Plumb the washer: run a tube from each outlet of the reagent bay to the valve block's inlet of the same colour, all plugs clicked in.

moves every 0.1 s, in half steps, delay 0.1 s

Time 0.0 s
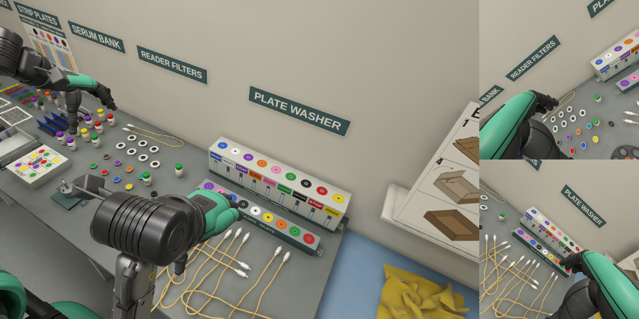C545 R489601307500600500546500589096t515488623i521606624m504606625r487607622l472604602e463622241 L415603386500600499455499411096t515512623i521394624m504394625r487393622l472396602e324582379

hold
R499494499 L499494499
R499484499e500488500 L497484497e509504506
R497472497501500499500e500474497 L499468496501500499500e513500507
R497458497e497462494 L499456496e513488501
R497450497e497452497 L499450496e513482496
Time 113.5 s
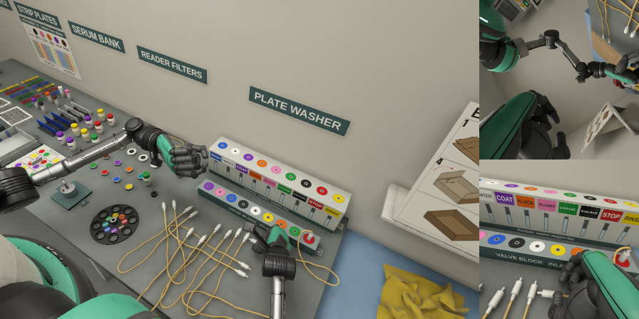C545 R528684349465588531566500575005t517532606i518562608m506543575r490540566l479539559e514639232 L487619369600491504496500600006t517468606i518438608m506456574r490460566l479461559e368636352

R500502500
R501508499500496500500
R500512497
R500498500500500500500
hold
R501496504499500501500
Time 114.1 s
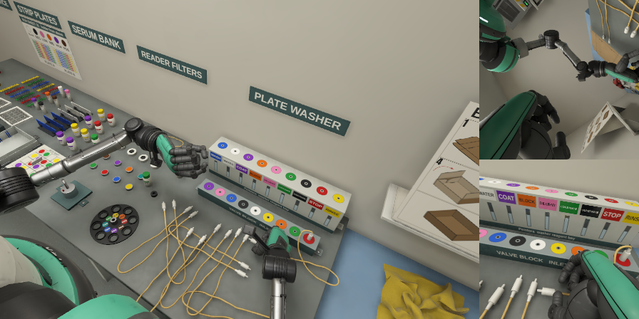C545 R528684349465588531565499576005t517532606i518562608m506543575r490540566l479539559e514639231 L486619369600491504496500600006t517468606i518438608m506456574r490460566l479461559e368636352

hold
hold
R500500500
R500502500500498500500
R500506497500496500500
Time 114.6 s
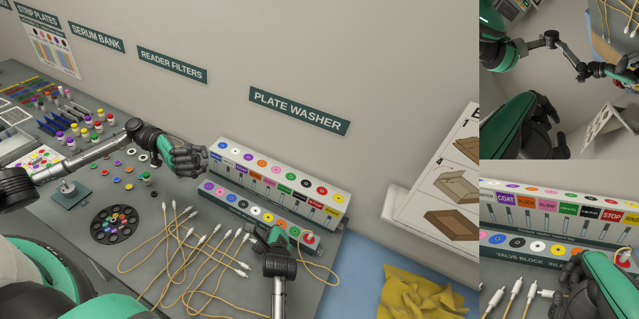C545 R528684349464588531565500576005t517532606i518562608m506543575r490540566l479539559e515639232 L487619369600491504496500600006t517468606i518438608m506456574r490460566l479461559e368636352

R500510497
R500514497
R500500500
hold
hold
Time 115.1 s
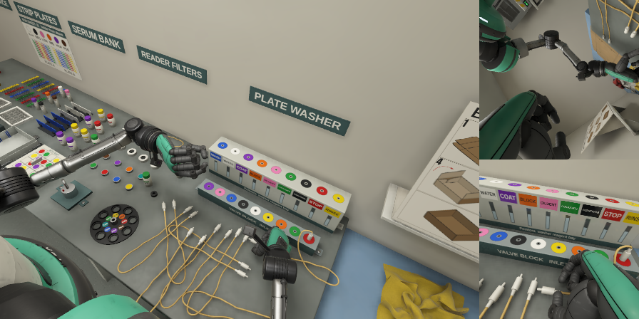C545 R528685349464588530564499577005t517532606i518562608m506543575r490540566l479539559e515638231 L486619369600491504496500600006t517468606i518438608m506456574r490460566l479461559e368636352

hold
hold
hold
Rt500503500i500497500
R500500500499498501500t500504500i500495500
R500502500
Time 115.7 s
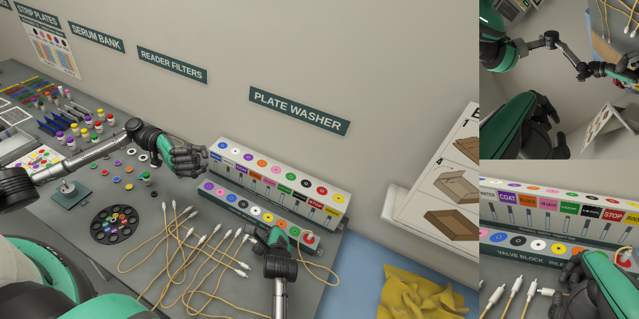C545 R528685349464588530564500577005t517532606i518562608m506543575r490540566l479539559e515638231 L487619369600491504496500600006t517468606i518438608m506456574r490460566l479461559e368636352

Rt500503500i501495500
R500502500500500500500i501495500
R500500500i501495500
Rt500502500i500495499
Rt500502500
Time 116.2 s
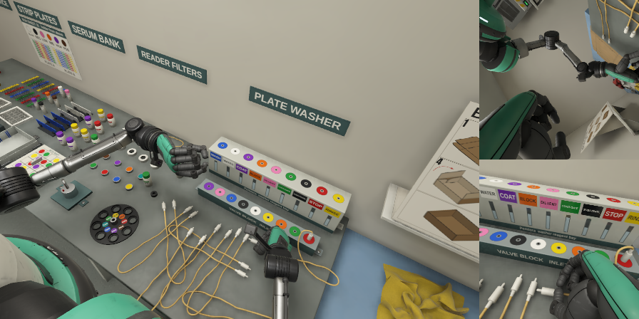C545 R528685349464588529563500577000t517537606i519554608m506543575r490540566l479539559e515638232 L487619369600491504496500600006t517468606i518438608m506456574r490460566l479461559e368636352

Rt500503500i500498500
Rt500504500i500499500
Rt500504500
Rt500501499i500498499
Rt501502498i501496498m500500498r500500498l500500498
Rm500500497r500500497
Rm500500497r500500497l501500497
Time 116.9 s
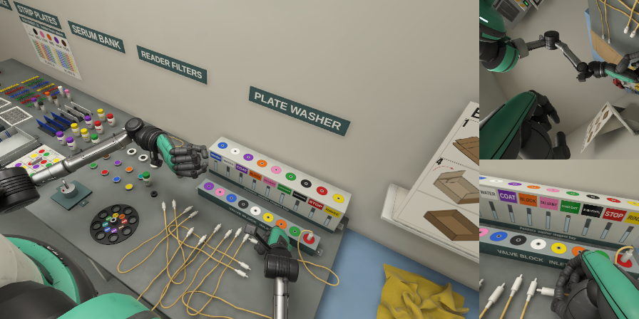C545 R528685349463588529563500577000t518540606i519551608m506543573r490540565l478539558e515638232 L487619369600491504496500600006t517468606i518438608m506456574r490460566l479461559e368636352

Rt500502499m500500497r500500497
Rm500500497r500501498l500501498
Rr500501498
Ri500498499m500501499
R497500497t500499499i500502499m500501501r500500501l501500501
R497500494t500495501i499508500m500500502r500499503l500500502
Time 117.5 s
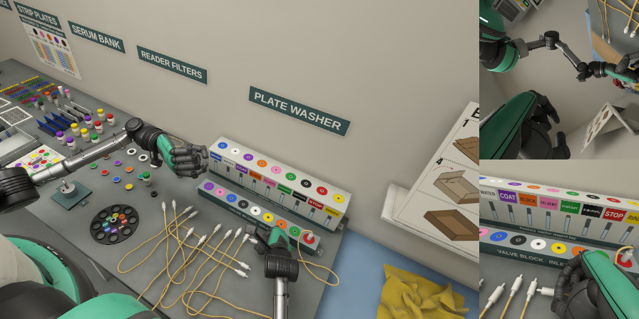C545 R528685349463588529563500577000t517540606i519551608m506544569r490541561l478540555e515638232 L487619369600491504496500600006t517468606i518438608m506456574r490460566l479461559e368636352

R497500494501500499500t500492501i499511500m500499504r500498503l500500503
R499500499i498509501r500499503
R500504500t500496500m500500502
R500508500m500501502l500499501
Rr500501501
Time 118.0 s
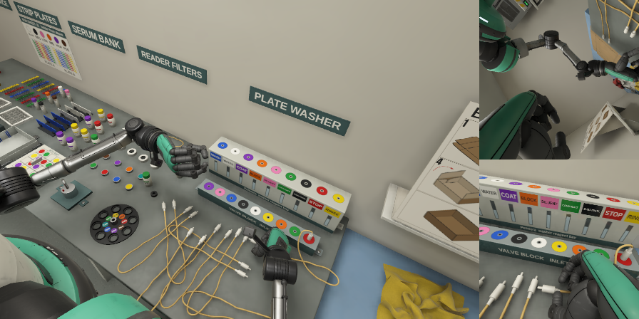C545 R527686348464588530563500577006t517532607i518562608m506543573r490540565l478540559e515638231 L487619369600491504496500600006t517468606i518438608m506456574r490460566l479461559e368636352

R500502500
hold
Ri500500499l501500501
hold
R500504500
R500510500
R500512500
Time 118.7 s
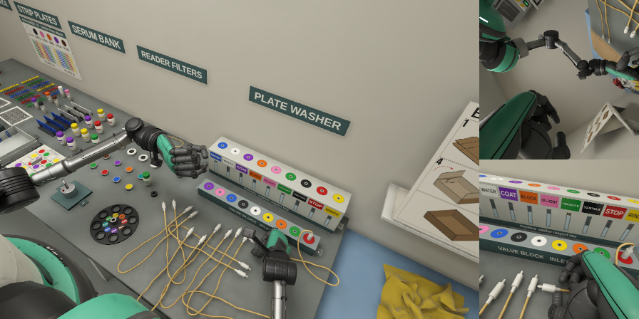C545 R527687348464588530563499577006t517531607i518562607m506544574r490540566l479539560e515638231 L487619369600491504496500600006t517468606i518438608m506456574r490460566l479461559e368636352

R500512500i500499500
R500512500
R500512500
R500500500
hold
